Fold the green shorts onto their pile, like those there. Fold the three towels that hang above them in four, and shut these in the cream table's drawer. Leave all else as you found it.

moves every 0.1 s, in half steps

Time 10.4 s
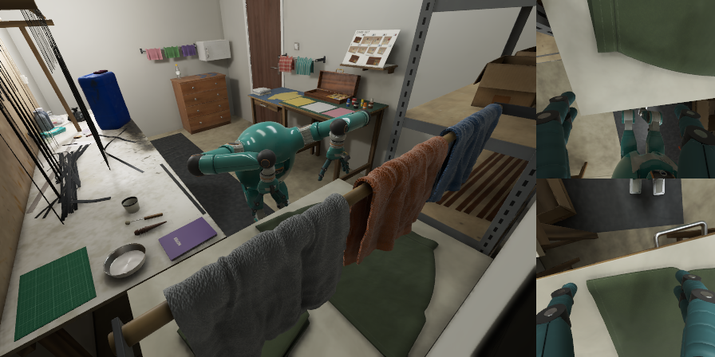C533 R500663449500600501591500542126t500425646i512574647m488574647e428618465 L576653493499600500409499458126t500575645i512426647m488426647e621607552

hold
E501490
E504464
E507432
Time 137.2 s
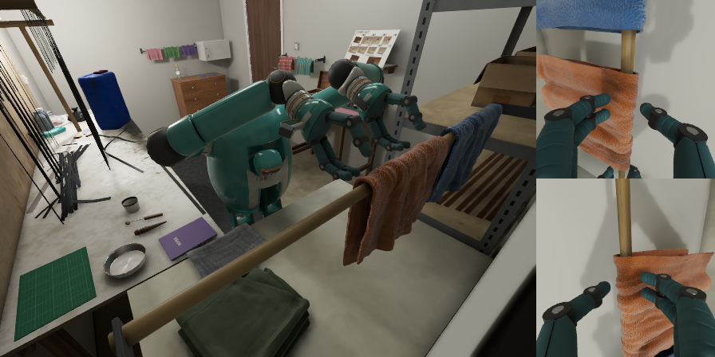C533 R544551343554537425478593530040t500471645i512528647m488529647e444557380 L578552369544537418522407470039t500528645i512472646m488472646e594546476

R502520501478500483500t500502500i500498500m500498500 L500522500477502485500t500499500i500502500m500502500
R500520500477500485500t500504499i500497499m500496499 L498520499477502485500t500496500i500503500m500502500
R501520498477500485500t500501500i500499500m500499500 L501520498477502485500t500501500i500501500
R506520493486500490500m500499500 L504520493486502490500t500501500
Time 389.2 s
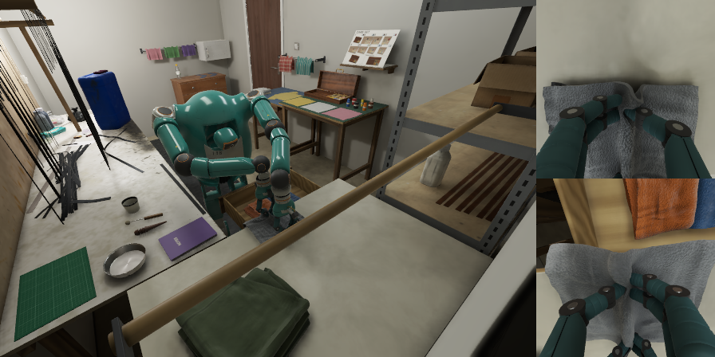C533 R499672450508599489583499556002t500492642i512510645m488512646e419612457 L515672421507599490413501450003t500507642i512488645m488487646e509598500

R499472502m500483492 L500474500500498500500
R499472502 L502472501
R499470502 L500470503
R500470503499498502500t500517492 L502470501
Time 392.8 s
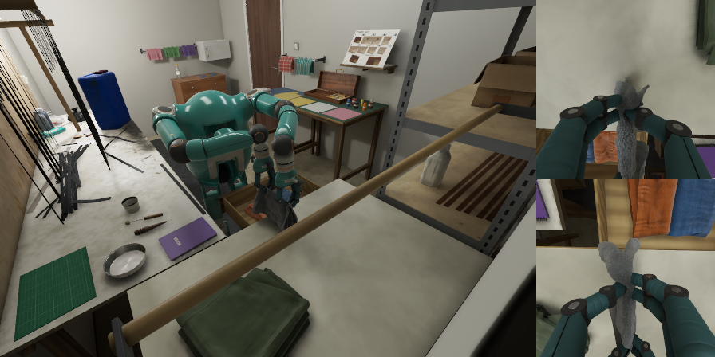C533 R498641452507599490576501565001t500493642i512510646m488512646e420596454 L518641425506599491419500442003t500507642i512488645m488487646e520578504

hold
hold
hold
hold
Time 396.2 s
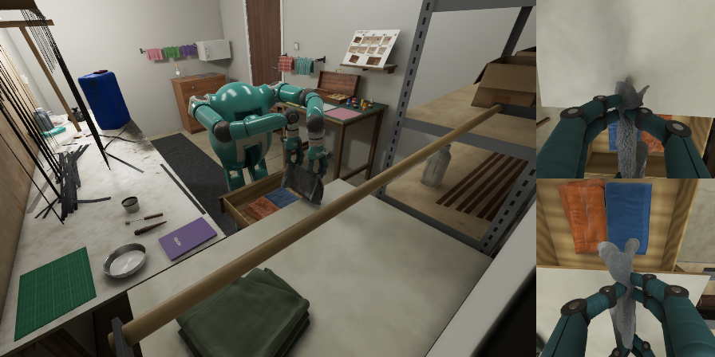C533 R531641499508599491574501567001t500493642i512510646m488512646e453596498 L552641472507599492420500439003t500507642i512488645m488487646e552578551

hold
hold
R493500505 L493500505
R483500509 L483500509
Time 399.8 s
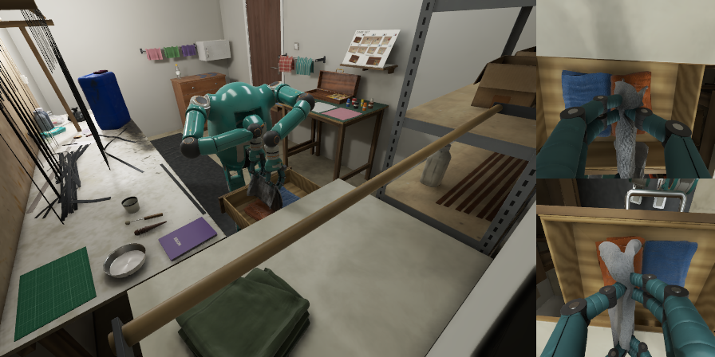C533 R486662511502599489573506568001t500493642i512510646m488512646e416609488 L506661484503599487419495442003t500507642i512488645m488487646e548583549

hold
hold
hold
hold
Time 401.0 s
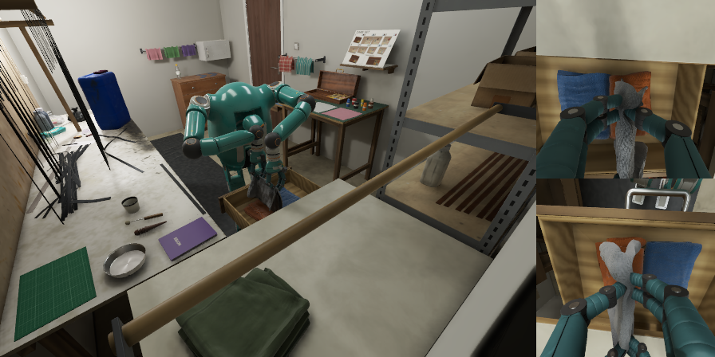C533 R486665511500599487573509567001t500493642i512510646m488512646e418610489 L506665484501599486419492442003t500507642i512488645m488487646e550586549

R512532508493500507500 L512532508493502507500
R516530512495500509500 L516530512493502507500
R519524515495500509500 L520524513495500509500
R526520521493500507500m500482492 L528522520496500507500
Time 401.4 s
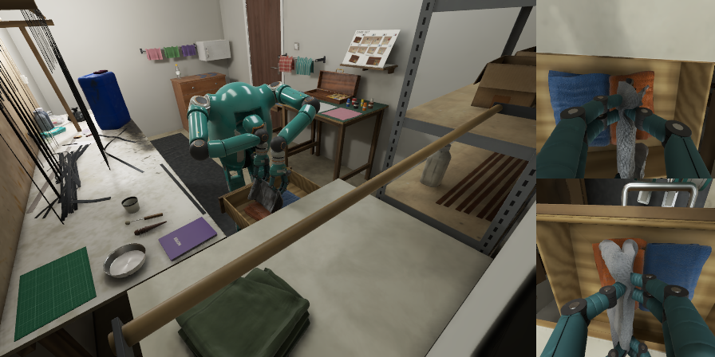C533 R489671513494598483573516567001t500492643i512510646m488512646e426613491 L509671486495598481419485443002t500507642i512488645m488488646e556589553

R534518525495500506500 L534518525496500507500
R535518527495500506500 L535518527495500506500
R536516525496500504500 L534518525495500506500
R532516524496500504500 L532518524497500506500
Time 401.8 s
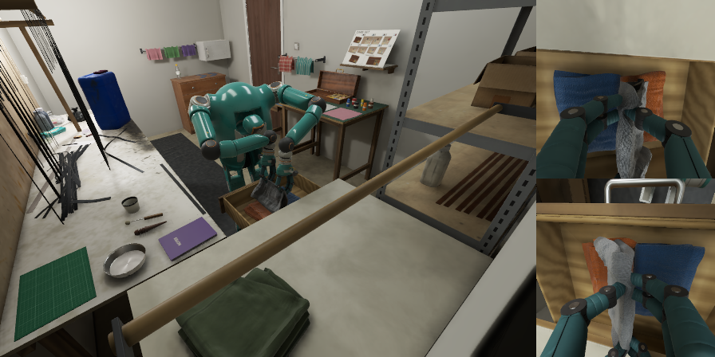C533 R497675519489597479572522566001t500492643i512510646m488511646e437616495 L516675491490597478420479444002t500507642i512488645m488488646e565591559

R531518523 L531516523499500504500
R531518523497500503500 L531518523497500503500
R529520521499500504500 L529520521497500503500
R529522521 L529522521e522504523
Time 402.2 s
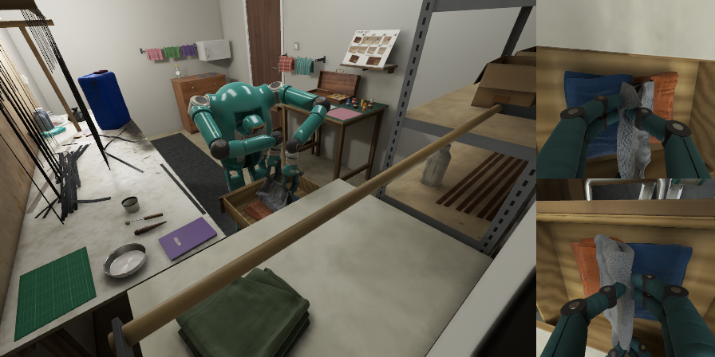C533 R503679524486596478571525565001t500492643i512510646m488511646e446618500 L523679496488596476421476444002t500507642i512488645m488488646e572593565

R529522521499500501500 L529524521500502503500e521504522
R526524519 L528524520
R526526519499500501500 L528526520499500501500
R525528517 L525528517
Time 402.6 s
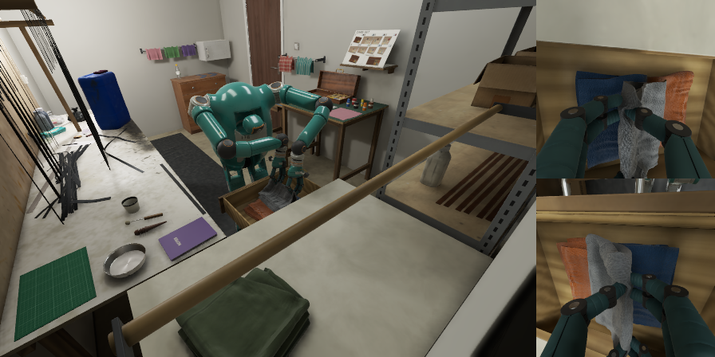C533 R509684528485596477571527565001t500492643i512510646m488511646e453621505 L529684500486596475421475445002t500507642i512488645m488488646e576595570

R523528519 L525530517
R521528516 L521528516
R518526513 L518524513
R516522512 L516522512
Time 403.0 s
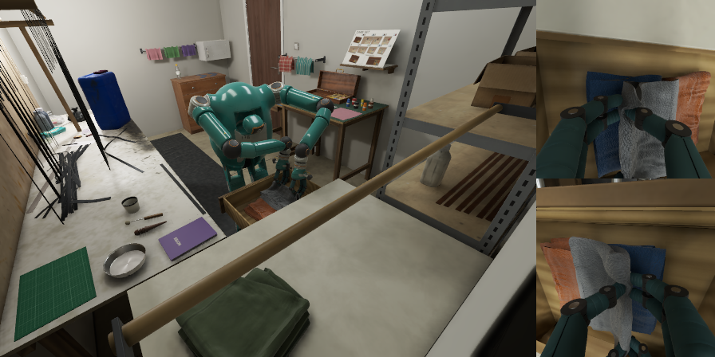C533 R514690531485596477571527565001t500492643i512510646m488511646e457623510 L534690504486596475421474445002t500507642i512488645m488488646e578598573

R515518511 L515520511
R510514507 L512514508
R507512507 L509512505
R504508504
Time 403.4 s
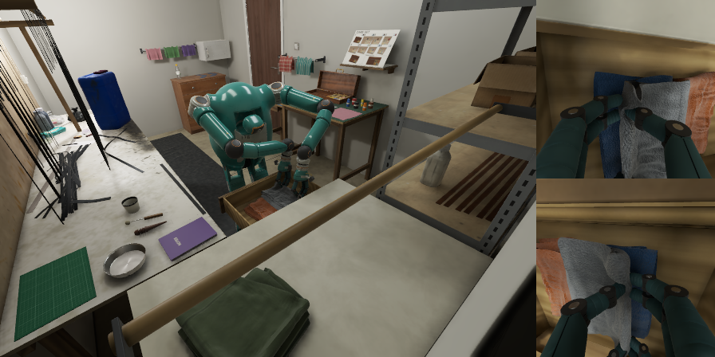C533 R516694533485596477571527565001t500492643i512510646m488511646e459625513 L536693506486596475421474445002t500507642i512488645m488488646e579600575

L501504501
hold
R500500500
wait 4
R499500499
hold
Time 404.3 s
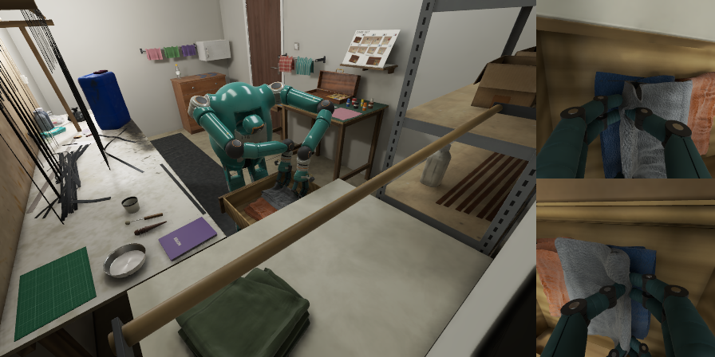C533 R517694533485596477571527565001t500492643i512510646m488511646e459625513 L536694506486596475421474445002t500507642i512488645m488488646e579600575

hold
hold
R503502503499500501500 L503502503499500501500
R506502503497498503500 L507504504
R507502504 L507504504500500503500
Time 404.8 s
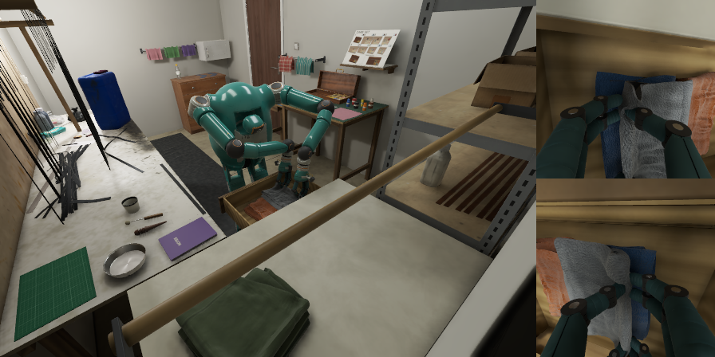C533 R517694533484596476571528565001t500492643i512510646m488511646e460625514 L537694506486596475421474445002t500507642i512488645m488488646e580600576

R507502504499498501500t500515493i500485494m500484493 L506502503500500503500t500485493
R504502504t500510496i500489496m500488495 L504502504499500501500t500486493i500514494
R503500503t500509496i500491496m500489495 L504502504t500487494m500515494
R503500503t500505498i500494497m500493496 L504500504t500492496i500510496m500511496
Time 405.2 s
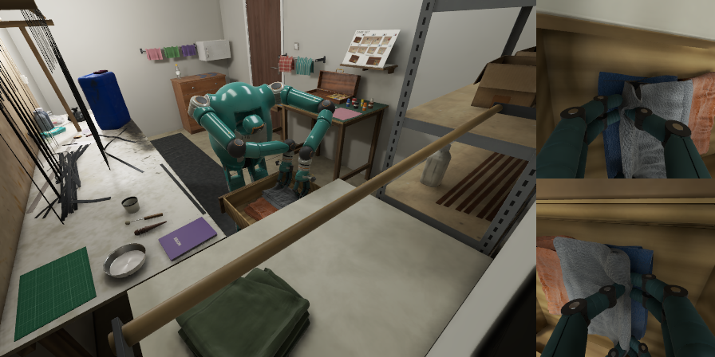C533 R518695534484596475570529566002t500492643i512510646m488511647e461625516 L538695507485595474421472445002t500507642i512488645m488488646e580600577

R503500503t500497500i500501499m500499498 Lt500503501i500500499m500501499
R503498503t500489502i500508500m500507499 L503498503t500512503i500494501m500494500
R503498503t500491502i500506501m500504500 Lt500512504i500494501m500494501
R503498503t500487502i500511501m500510501 L503500503t500514503i500491501m500490501
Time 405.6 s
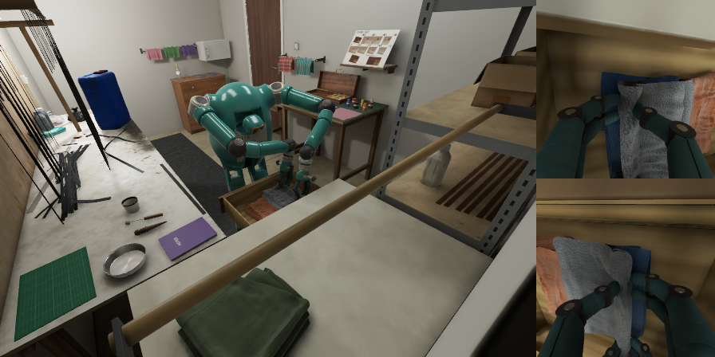C533 R519694535484596475570529566014t500484645i512515646m488515646e462625516 L539694507485595474421472445016t500516645i512484646m488484646e581600578

Rt500493501i500506501m500506501 L501500501t500507501i500494500m500494500
R503498500t500493500i500507500m500507500 L501498501t500506500i500494500m500494500
Rt500497500 L501498501t500502500m500497500
R501498501t500495500i500505500m500505500 L501498501t500504500i500495500m500496500
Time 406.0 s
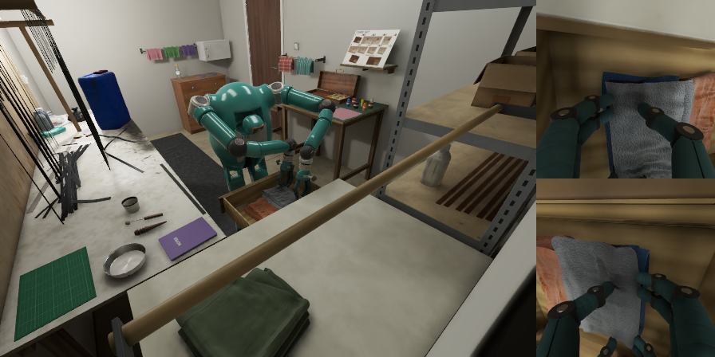C533 R519694535484596475570529566030t500476645i512523647m488523646e463625516 L539694508485595474421472445031t500525646i512477647m488477647e581600578

R503500503i500504500m500504500 L503500503m500496500
R503498503t500495500i500505500m500505500 L503498503t500505500i500495500m500495500
R503496503m500504500 L503496503
R504494504503500497500i500503500 L506492503503500497500
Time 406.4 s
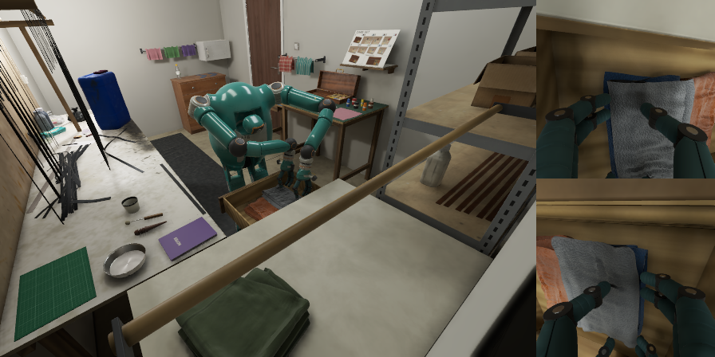C533 R520694535484596475570529566040t500471646i512528647m488528647e463624517 L540694508485595474421472445040t500529646i512472647m488472647e582599579

R507490504504500496500m500502500 L507490504504500496500i500498500m500498500
R507486504505500494500t500499500 L506486505505500494500i500499500m500499500
R509482505505500494500i500501500 L507480507504498493500t500501500i500499500m500499500
R506476505504500493500 L507476504504498493500
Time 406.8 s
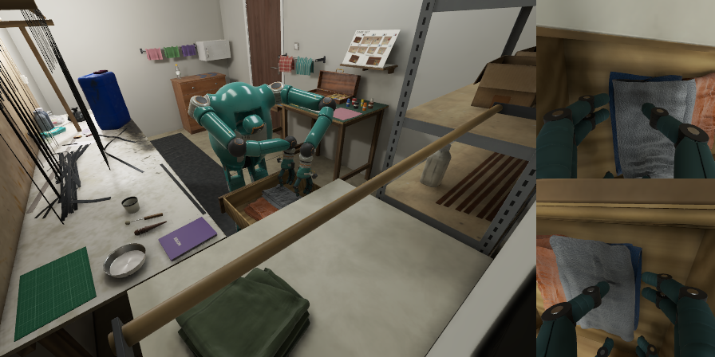C533 R521691536488597479571523567043t500470645i512529647m488529647e462624516 L541691509489597477420478444043t500530646i512471647m488471647e582596578

R504474504504498493500 L506474503505500494500
R501472501505498494500 L501470501505500494500
R501468499507500493500t500499500i500501500m500501500 L501468501505500491500i500499500m500499500
R500464500505500491500 L500464500505500491500
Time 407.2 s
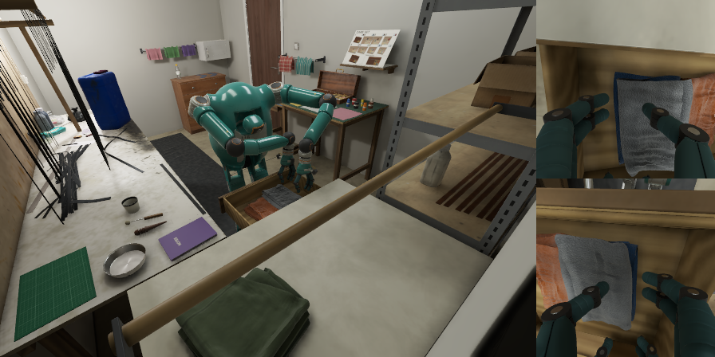C533 R522685537493598483571517568043t500469645i512530647m488530647e460622512 L542684510494598481420484443044t500531646i512470647m488470647e582592577

R500458500505500491500 L499460499507500493500e491466486
R500454500507500493500 L499454499507498493500
R501450499507500493500t500499500m500501500 L500450500507498490500t500501500
R500448500507500493500 L500446500508500491500
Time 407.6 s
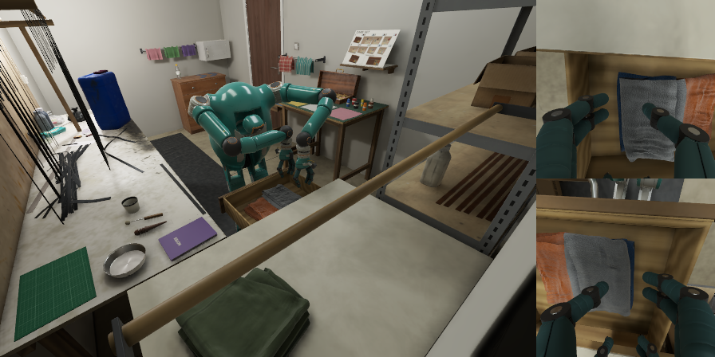C533 R522675537499599487572509569045t500468645i512530647m488530647e457619508 L542675510501599485419492442045t500531646i512470647m488470647e580584575

R500448500505500491500 L499446499507500493500
R500466500 L499466499
hold
hold
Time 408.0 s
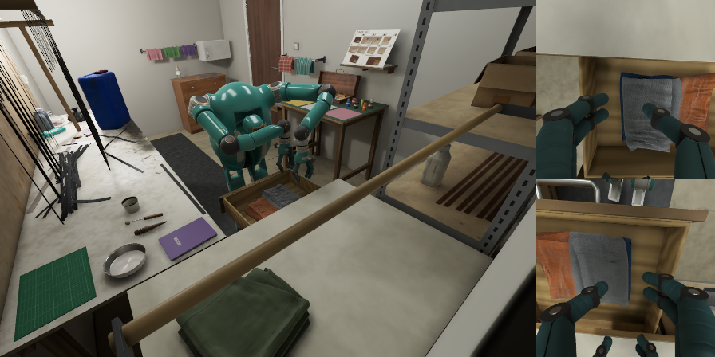C533 R522667537503599489572505569046t500468645i512530647m488531647e456616506 L542667510504599488419496441045t500532646i512470647m488470647e579580574

hold
R496500496500498500500t500501500m500499500 L500498500
R491500492501494499500i500499500 L501498501500498500500
R485500484500490497500 L503498503500494500500
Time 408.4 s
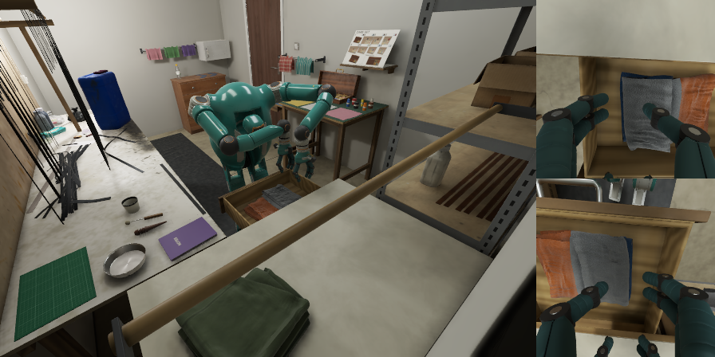C533 R522667536504599490571504570045t500468645i512530647m488531647e455616505 L542667510504599488419496441045t500532646i512470647m488470647e579580574

R480500474500484497500 L503496503500492500500
R472500466498480496500t500501500m500499500 L503494506500490500500
R466500460500476494500i500499500 L502492507500490500500
R463502458500474494500t500504499i500497499m500497499 L502492507499488499500
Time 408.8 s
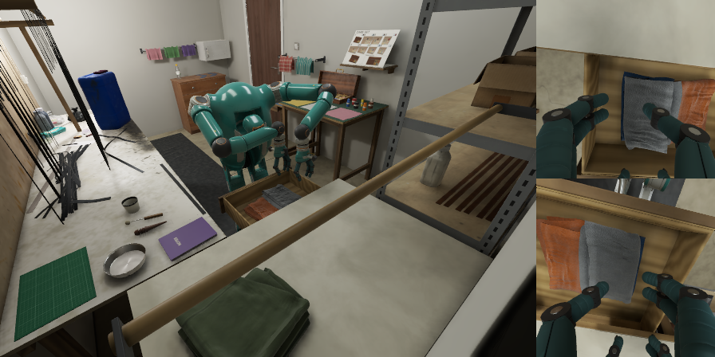C533 R516667530509599490560503580043t500469645i512530647m488530647e446616499 L543666511505599489424496436045t500532646i512470647m488470647e580579575

R463500458498474493500t500502500i500498500m500498500 L505492507499488499500
R461500459497472494500t500504499i500497499m500497499 L505494507500486500500
R462500462498472496500t500500501i500499500m500499500 L505494507500486500500
R463502463500474494500e435486476 L503492508500488500500
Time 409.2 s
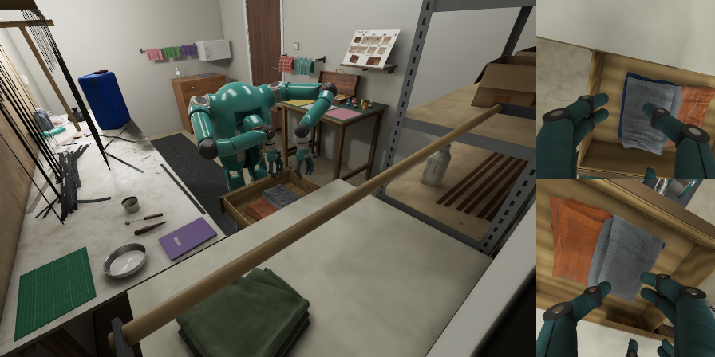C533 R508668521515598491543501590038t500472645i512527646m488527646e432614493 L544665513506599488430496428045t500532646i512470647m488470647e580578576

R463502463498474493500t500499500m500501500 L503492508500488500500
R460502466500472494500m500500501 L505492507500488500500
R459500468500472494500t500501500i500501501m500501501 L505494507500488500500
R460500469495472493500t500505499i500498500m500498500 L503492508500486500500
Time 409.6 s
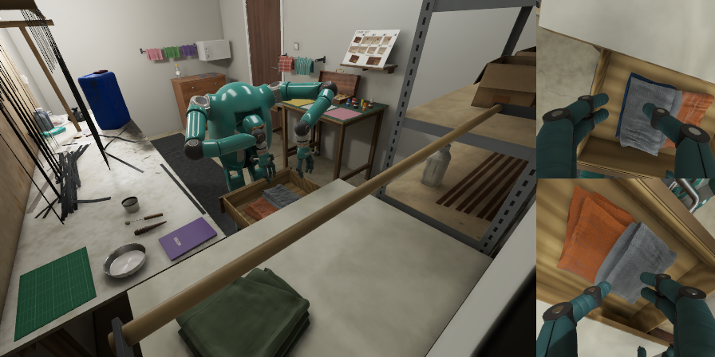C533 R500668513522597495524500597039t500472645i512527646m488528647e417612489 L545663514507599489437496422045t500532646i512470647m488470647e581577577

R459500471493472490500t500502500i500498500m500497500 L503492508499486501500
R458502472488472486500t500505499i500495499m500495499 L505492507499488501500
R455502472485472484500t500500501i500498500m500497500 L505494507499488501500
R452502472482472484500t500504499i500497499m500497499 L505492507499488501500
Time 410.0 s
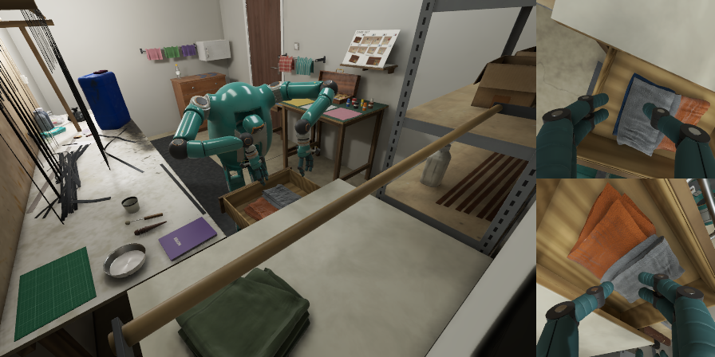C533 R491668507533594492503507600031t500476645i512524646m488524646e400610489 L546661516508599489445495417045t500532646i512470647m488470647e582576579

R451502474481472482500t500500501i500499501m500499501 L505492507499488501500
R451504474481470482500t500503500i500498500m500498500 L503492508500488500500
R451504477481470482500t500500501i500499501m500499501e410474524 L503492508500486500500
R452504478481470482500m500499500 L505492507499486501500
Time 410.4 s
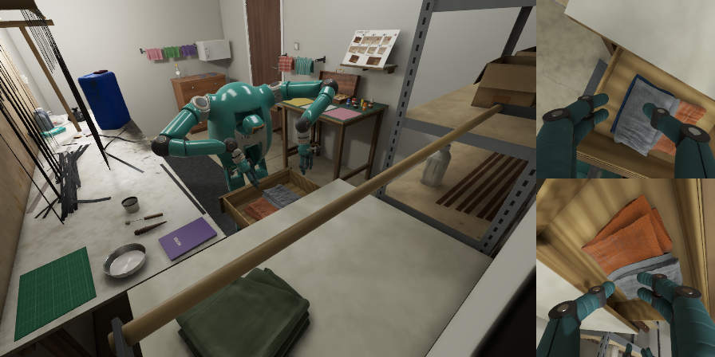C533 R481668502547587488484522596028t500477645i512523647m488523647e381606493 L547660518508599489453494412045t500532646i512470647m488470647e583575581

R455504481484470482500t500501500 L505492507499488501500
R458504483484470482500t500501500i500499500m500499500 L503494508499488501500e503488508
R463504487481472482500 L505492507499488501500
R467504492481472482500i500498500m500498500 L505492507499486501500
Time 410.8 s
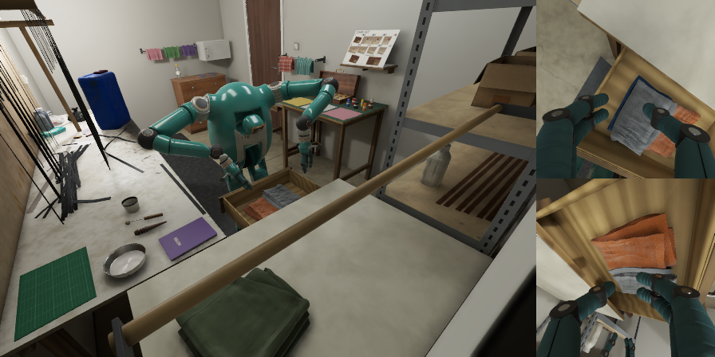C533 R472669498561578489468538587027t500478646i512522647m488522647e365600500 L547658519508599489462492408045t500532646i512470647m488470647e584573583

R471504496482472484500i500499500m500499500 L506492508499486501500
R477504498482478484500t500504499i500496499m500497499 L505492507499488501500
R480504504481486485500t500502500i500498500m500498500 L505492507499488501500
R482504508481490485500t500505499i500496499m500496499 L503492508499488501500
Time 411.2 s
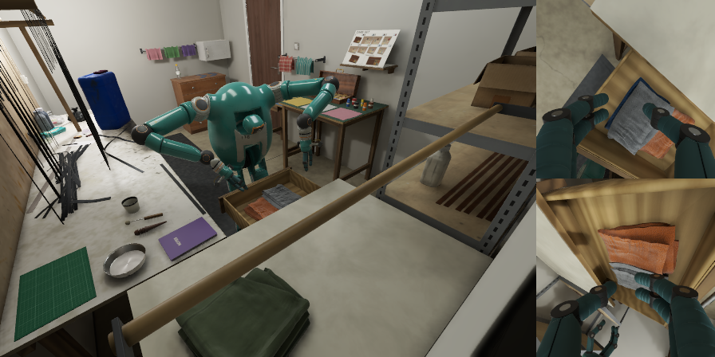C533 R467669498572569489460554574022t500480645i512519646m488520646e357598506 L549656521508599489471491405045t500532646i512470647m488470647e585572585

R481504509481492485500t500501500i500498500m500498500 L503492508497488500500
R479504511481490485500t500504499i500496499m500497499e458532546 L505492507499488501500
R479504514479490484500t500500501i500499500m500499500 L505492507499488501500
R478504515479492484500t500504499i500498499m500498499 L505492507499486501500
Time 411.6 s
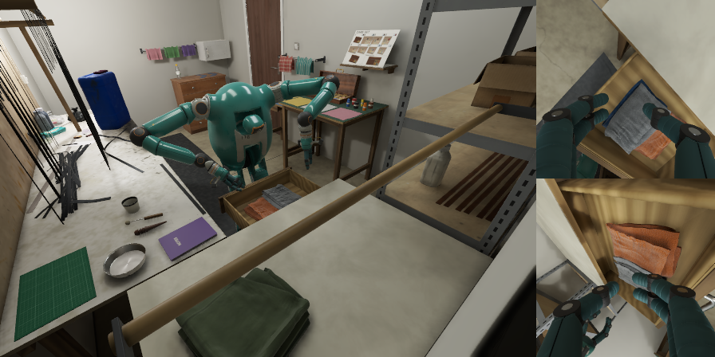C533 R463670500580558485462568563017t500483645i512516646m488517646e349604515 L549654523508599488480490402045t500532646i512470647m488470647e586571587

R481504515482492487500t500499501i500500501m500500501 L505492507499488501500
R488502508488494492500t500504499i500497500m500498500 L502496504500492500500
R496502502t500498501i500501501m500500501
hold
